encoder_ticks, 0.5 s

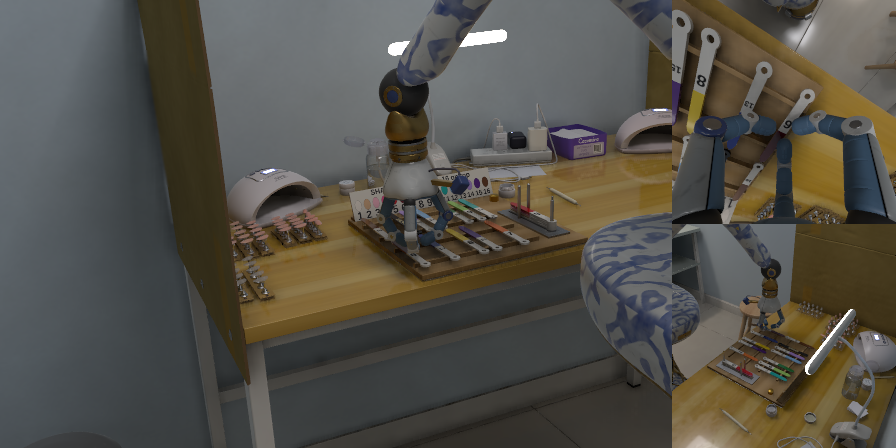R joints -42 40 -1 103 -1 39 -53, 413 303 35, 0 -3 -100, -9 100 -3, 20, tips 0 -18 132, 16 9 132, -15 9 133. Torso joints 474. Base. Camera -647 690 477, 92 -22 -33, -26 -96 -8
1571,2500,2039,3215,2036,2489,1444,20,0,-18,132,16,9,132,-15,9,133,474,0,0,2048

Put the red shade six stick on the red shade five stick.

1567,2509,2044,3206,2039,2487,1449,21,0,-18,132,15,9,132,-15,9,133,474,0,0,2048
